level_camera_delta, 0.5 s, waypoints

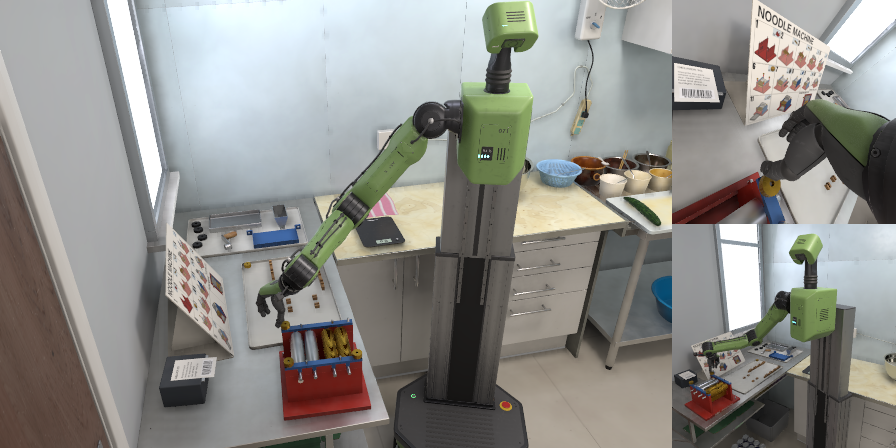R -208 971 1213, -3 100 2, -76 -3 65, 49, tips 29 16 124, 24 79 126, 6 79 126, -10 41 66. Base. Camera 1973, -2 49 87, 100 3 0

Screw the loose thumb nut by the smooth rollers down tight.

R521502484497499496502t479496500i500500500m500500500r500500500 B500500499
